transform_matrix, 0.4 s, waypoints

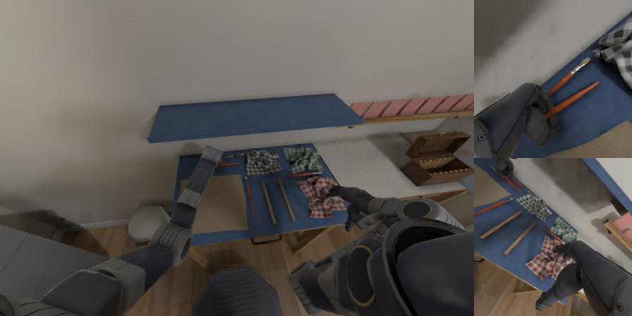R 277 -385 921, 0 0 -100, 100 0 0, 96, tips 15 -12 123, 21 106 124, 4 106 125, -13 107 122, -28 104 102. L 629 3 795, 0 0 -100, -100 4 0, 2, tips 18 -34 106, 19 -58 107, 6 -44 69, -10 -40 61, -21 -40 56. Base. Head -9 49. Camera 110 -13 1442, 65 -10 -75, -15 -99 0
right matrix: 0.000 1.000 -0.002 0.277 1.000 0.000 0.002 -0.385 0.002 -0.002 -1.000 0.921; gripper: 0.096; thumb: 0.015 -0.012 0.123; index: 0.021 0.106 0.124; middle: 0.004 0.106 0.125; ring: -0.013 0.107 0.122; little: -0.028 0.104 0.102
left matrix: -0.043 -0.999 0.003 0.629 -0.999 0.043 0.001 0.003 -0.002 -0.003 -1.000 0.795; gripper: 0.002; thumb: 0.018 -0.034 0.106; index: 0.019 -0.058 0.107; middle: 0.006 -0.044 0.069; ring: -0.010 -0.040 0.061; little: -0.021 -0.040 0.056
base: 0.000 0.000 0.000
head: -0.149 0.850

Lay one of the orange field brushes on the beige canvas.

right matrix: 0.000 1.000 -0.001 0.278 1.000 0.000 0.001 -0.385 0.001 -0.001 -1.000 0.920
left matrix: -0.044 -0.999 0.000 0.628 -0.999 0.044 0.003 0.002 -0.003 0.000 -1.000 0.797; gripper: 0.000; thumb: 0.018 -0.037 0.105; index: 0.019 -0.054 0.106; middle: 0.006 -0.044 0.065; ring: -0.010 -0.041 0.058; little: -0.021 -0.041 0.052
head: -0.151 0.850
